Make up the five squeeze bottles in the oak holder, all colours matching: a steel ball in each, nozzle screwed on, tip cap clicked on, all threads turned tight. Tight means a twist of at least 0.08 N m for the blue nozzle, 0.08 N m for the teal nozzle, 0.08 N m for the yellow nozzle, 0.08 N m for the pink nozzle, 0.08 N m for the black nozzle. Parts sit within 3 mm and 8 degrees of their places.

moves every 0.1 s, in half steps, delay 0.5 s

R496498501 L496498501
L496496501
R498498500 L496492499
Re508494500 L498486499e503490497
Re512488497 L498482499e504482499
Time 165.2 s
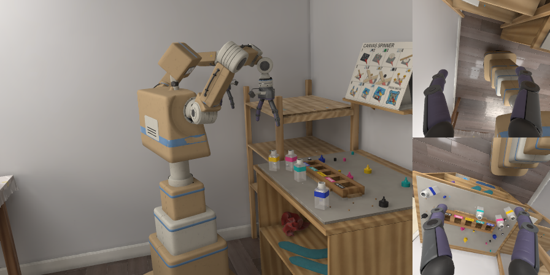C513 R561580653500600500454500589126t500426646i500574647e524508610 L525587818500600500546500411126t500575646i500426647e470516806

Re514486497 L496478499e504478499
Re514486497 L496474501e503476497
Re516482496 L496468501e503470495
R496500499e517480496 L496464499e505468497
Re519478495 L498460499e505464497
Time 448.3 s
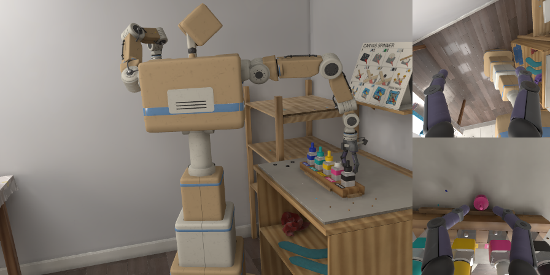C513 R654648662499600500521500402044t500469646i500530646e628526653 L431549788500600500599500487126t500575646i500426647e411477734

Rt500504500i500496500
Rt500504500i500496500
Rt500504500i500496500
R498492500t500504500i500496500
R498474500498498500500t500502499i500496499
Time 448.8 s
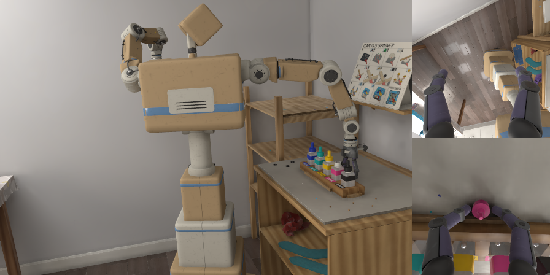C513 R654655662500600500521500402038t500472646i500527646e628534654 L431549788500600500599500487126t500575646i500426647e411477734

R496450499494494501500t500507498i500488496
R492420497481484505500t500512496i500480493
R485398493470472511500t500513496i500480493
R471386480473462513500t500514495i500480493
R457386468486456512500e485418469
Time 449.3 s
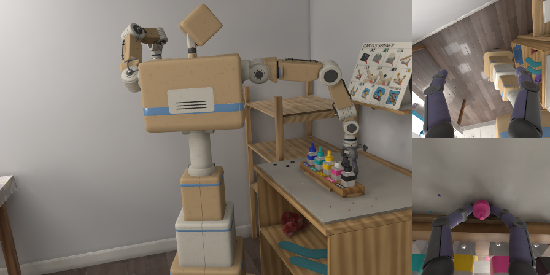C513 R654654662500600500521500402031t500476646i500524647e628534654 L431549788500600500599500487126t500575646i500426647e411477734

R447402454505458505500e469400446
R441426443522462502500
R443468447526470501500
R449506456525478498500
R469526472516488499500
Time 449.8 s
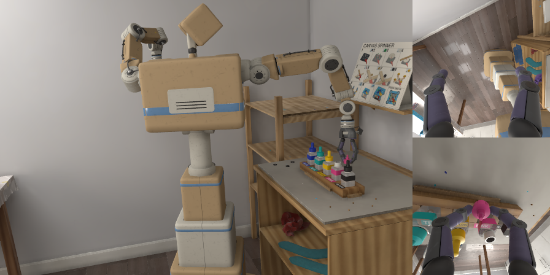C513 R650631659496598482543485411028t500477645i500522646e627519652 L431549789500600500599500487126t500575646i500426647e411477735

R484528485508494499500
R493520495
R494510497
hold
hold
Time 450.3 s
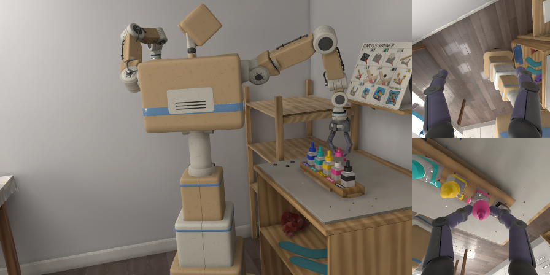C513 R637622648500600498566498425028t500477645i500522646e619499638 L431549788500600500599500487126t500575646i500426647e412477734

hold
hold
hold
hold
hold
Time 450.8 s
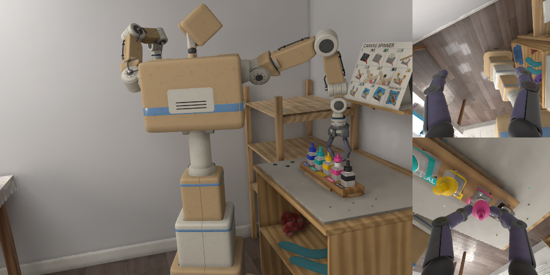C513 R636626647500600500567500426028t500477645i500522646e619502637 L431549788500600500599500487126t500575646i500426647e412477735

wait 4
R496498499
R494500499
R494502499
R496502499
R498502500
R498502498
R498502498
R498502498
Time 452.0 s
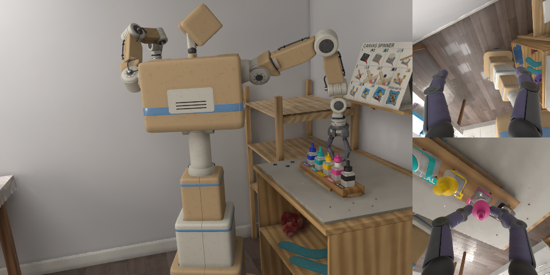C513 R636626647500600500567500426028t500477645i500522646e619502637 L431549788500600500599500487126t500575646i500426647e412477735

R496504497
R496504497
R498502500
hold
hold
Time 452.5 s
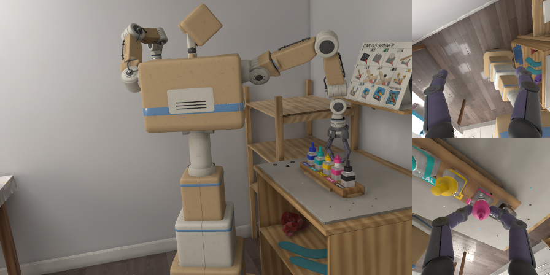C513 R636627647500600500567500426028t500477645i500522646e620503637 L431549788500600500599500487126t500575646i500426647e412477735

R496500497500544500500
R496500497500586500500e497508483
R498500500502604500500
R496500497500606500500
R496500497500608500500
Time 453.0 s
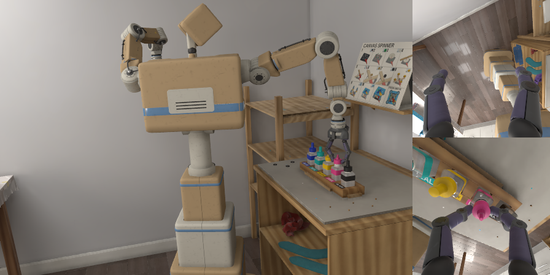C513 R636628647500600500567500426028t500477645i500522646e620504638 L431549788500600500599500487126t500575646i500426647e412477735

R498500500500608500500e495510483
R498498500500606500500
R498498500500606500500
R496500499500608500500
R498500500500606500500e494516479
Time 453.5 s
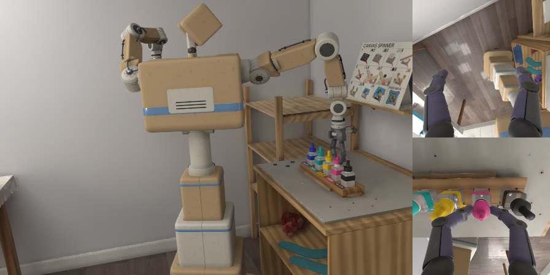C513 R636628647500600500506500400028t500477645i500522646e620506634 L431549788500600500599500487126t500575646i500426647e411477735

R498500500500608500500
R498500500500608500500
R498500500500606500500
R498500500500606500500
R498500500500606500500e495516485
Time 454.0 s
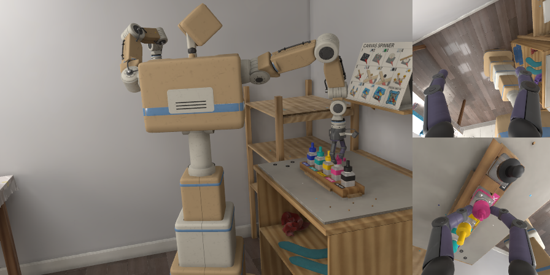C513 R636629647500600500421500439028t500477645i500522646e618507630 L431549788500600500599500487126t500575646i500426647e412477735

R498500500500608500500
R498500498500608500500
R498500498500608500500e493520482
R498500500500606500500
R498500500500606500500
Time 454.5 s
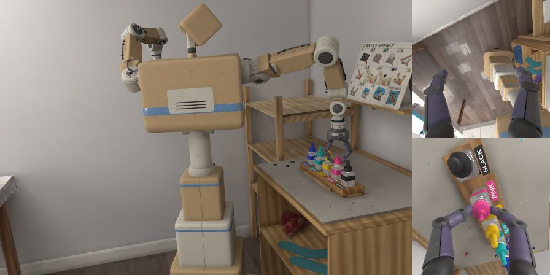C513 R635629647500600500405500532028t500477645i500522646e616510625 L431549788500600500599500487126t500575646i500426647e412477735

R498500500500608500500
R500500500500608500500e493522484
R500500500500608500500
R498500498500608500500
R498500498500608500500
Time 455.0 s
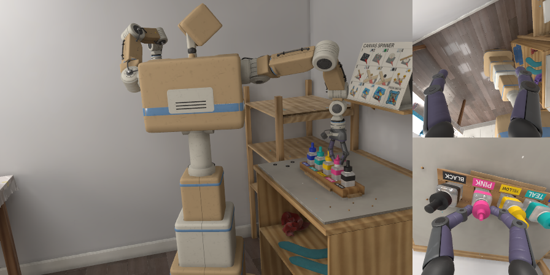C513 R635629647500600500472500596028t500477645i500522646e614515621 L431549788500600500599500487126t500575646i500426647e412477735

R498500498500608498500e489526484
R498500498500606500500
R498498498500600500500t500511497i500485496
R498498498500564500500t500504499i500495499
R498496498500526500500t500499500i500501500
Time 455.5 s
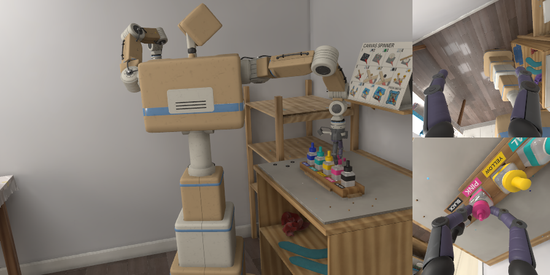C513 R635629647500600500564500577028t500477645i500522646e612519617 L431549788500600500599500487126t500575646i500426647e412477735

Rt500497500i500503500
Rt500496500i500503500
hold
Ri500502500
Rt500499500i500502500
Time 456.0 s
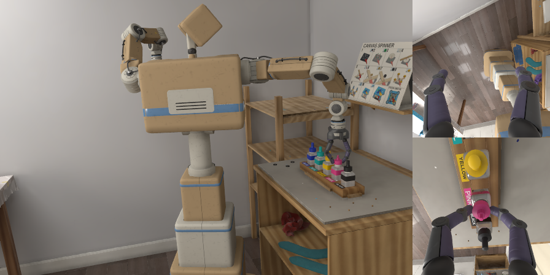C513 R636629647500600500600500503029t500477645i500522646e610524614 L431549788500600500599500487126t500575646i500426647e412478734

R496496499500476498500t500499500i500502500
R496496499500436498500
R498498498500404500500t500499500i500501500
R498498498500392500500e510484514
R498496500500392500500i500501500
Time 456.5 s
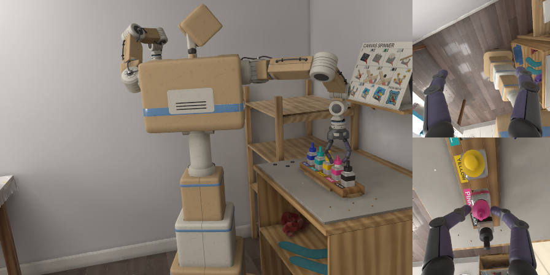C513 R636629647500600500600500501037t500473646i500526646e610524614 L431549788500600500599500487126t500575646i500426647e412478734

R496496499500392500500
R496496497500392500500
R496496497500390500500e506486509
R498496498500392500500
R498498498500392500500
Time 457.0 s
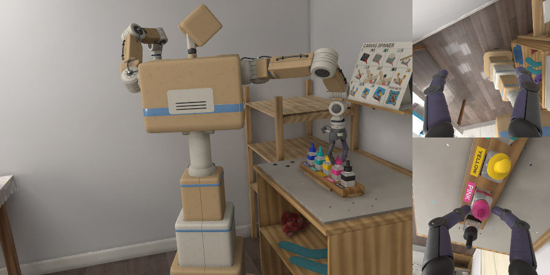C513 R635629647500600500582500557040t500471646i500528646e612520616 L431549788500600500599500487126t500575646i500426647e412478734

R496498497500394500500
R496496499502392500500
R498496498500390500500e507488516
R498496498500392498500
R498498498500392500500
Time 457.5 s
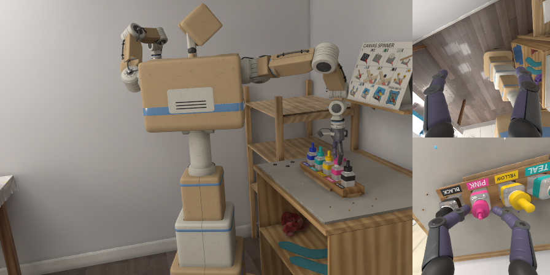C513 R635629647500600500497500600041t500471646i500528646e614516619 L431549788500600500599500487126t500575646i500426647e411477735

R498498498500392500500
R498496500500390500500
R496496499502390500500e505488515
R496496497502392500500
R498496498500394498500
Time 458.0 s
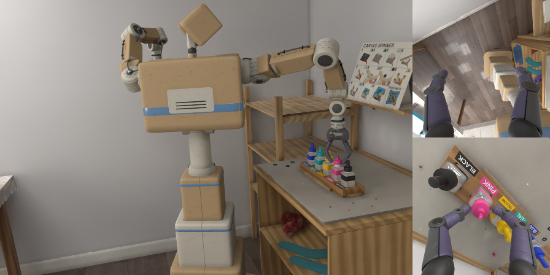C513 R635629647500600500415500553041t500471646i500528646e616512624 L431549788500600500599500487126t500575646i500426647e412477735

R496496497500390498500e505494515
R496498499500392500500
R498498498500416500500t500504500i500496500
R498498498500458500500
Rt500504500i500496500
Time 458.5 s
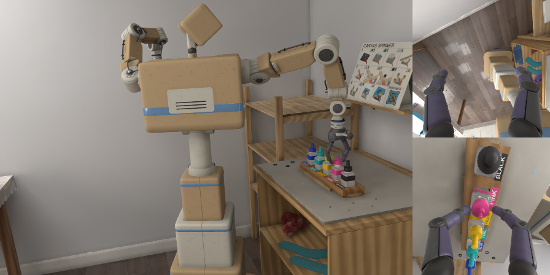C513 R635629647499600500409500459041t500471646i500528646e618508629 L431549788500600500599500487126t500575646i500426647e412477735

Rt500504500i500496500
Rt500504500i500496500
Rt500499500i500496500
Rt500504499i500493498
R498500498500522498500t500509497i500486495
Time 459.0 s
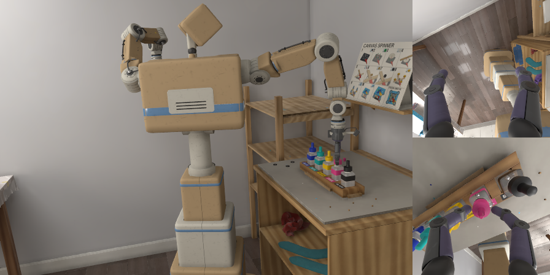C513 R635629647500600500464500407036t500474646i500526646e619506632 L431549788500600500599500487126t500575646i500426647e412477735

R498500498500566498500t500515495i500480493
R498498500500598500500i500481493e495512481
R498498498500610500500t500514495
R498498498500608500500i500481493
R496498497500610500500
R496498497500610500500e493514482
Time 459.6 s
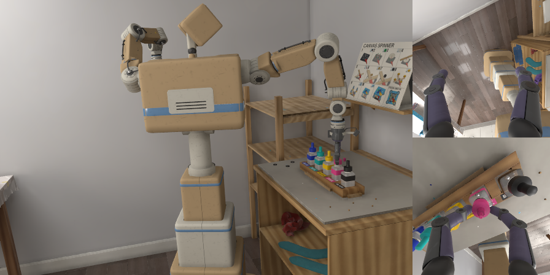C513 R635629647500600500459500409029t500476646i500522646e619507632 L431549788500600500599500487126t500575646i500426647e412477734

R496498497500610500500
R498498500500608500500
R498498498500608500500
R498498498500608500500e493516482
R496498497502608500500
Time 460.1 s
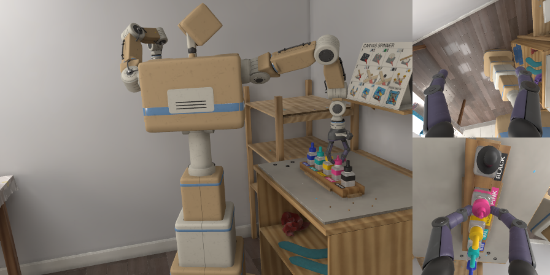C513 R635629647500600500402500479028t500478645i500522646e617509628 L431549788500600500599500487126t500575646i500426647e411477735

R496498499502608500500
R498498500500608500500e495520485
R498498500500612500500
R498498500500608500500
R498498498500608500500
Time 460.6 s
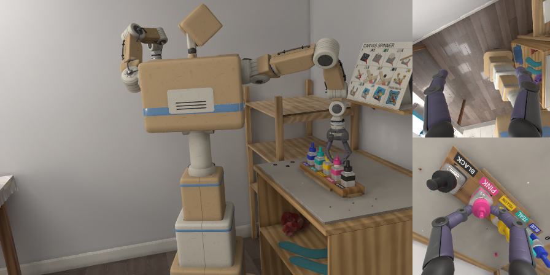C513 R635629647500600500430500571028t500478645i500522646e615512623 L431549788500600500599500487126t500575646i500426647e412477735

R498498498500610500500e491522484
R498498500502610500500
R498498500502608500500
R498498498500610500500
R498498498500610500500
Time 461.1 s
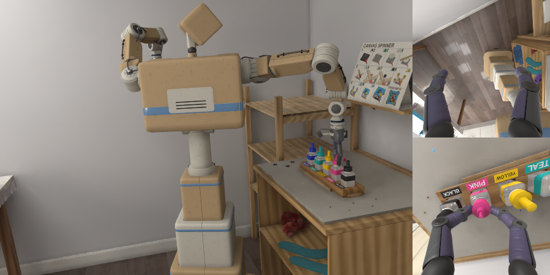C513 R635629647500600500521500598028t500478645i500522646e613517618 L431549788500600500599500487126t500575646i500426647e411477735

R498498500500588500500t500507498i500490497e494522491
R496496499500542500500t500500499i500499500
R496496497500512500500t500498500i500502500
Rt500496500i500504500
R498496498
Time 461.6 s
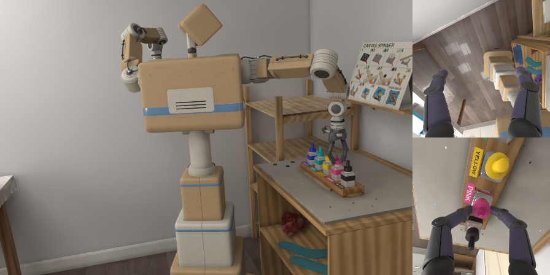C513 R635629647500600500594500535028t500478645i500522646e611522615 L431549788500600500599500487126t500575646i500426647e412477735

hold
hold
Rt500499500i500501500
Ri500501500
R498498500500468500500t500498501i500502501
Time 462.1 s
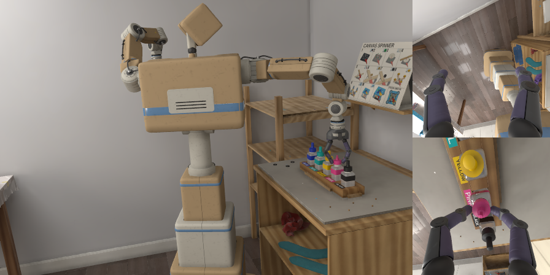C513 R635629647500600500600500496033t500475645i500524646e610525613 L431549788500600500599500487126t500575646i500426647e412477735

R498498500500424500500
R498496500500396500500
R496496497500388500500
R496496497500388500500e508484512
R498498498502388500500
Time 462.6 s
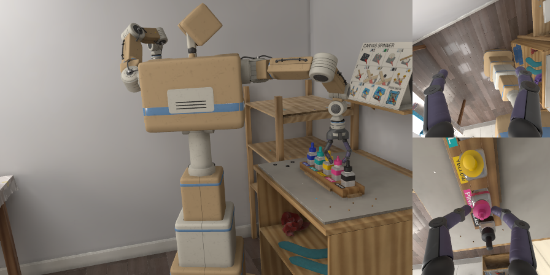C513 R635629647500600500600500496038t500473645i500527646e610524613 L431549788500600500599500487126t500575646i500426647e412477735

R498498500502388500500
R498496498500388500500
R498496500500390498500e508486514
R496498499500388498500
R496498497500390500500
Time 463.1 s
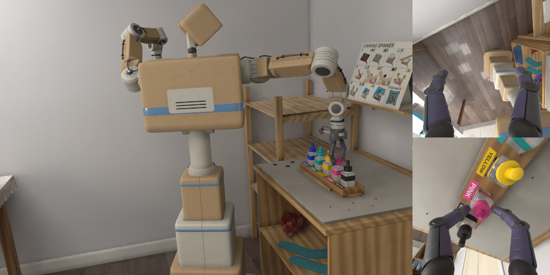C513 R635629647500600500567500574041t500471646i500529647e612519617 L431549788500600500599500487126t500575646i500426647e411477735

R498496498500386500500
R498496498500388500500e507490516
R498496500500390500500
R498496500500390498500
R498498498500388498500
